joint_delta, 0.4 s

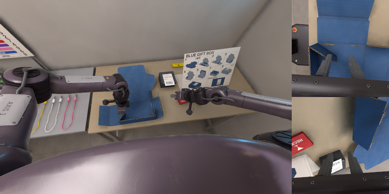R joints 37 76 -76 114 -19 -19 110, 457 -246 144, 51 31 -80, 0 93 36, 34. L joints 77 19 -116 86 -67 -15 68, 430 109 79, 2 14 -99, 100 -1 2, 40. Torso joints 930. Base. Camera 121 -11 774, 49 -6 -87, -13 -99 0

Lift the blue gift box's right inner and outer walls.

R486418467410579599500467 L498500498501503496501501 B500500500
